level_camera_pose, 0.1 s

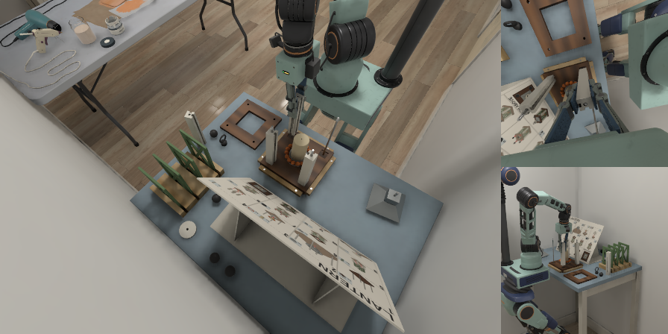R 101 536 471, 8 99 -5, 62 -1 78, 23. Base. Camera 698, -5 88 47, 100 6 0
R525634368508599495562499578023 B500500500

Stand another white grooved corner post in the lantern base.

R525638368509600496562497578012
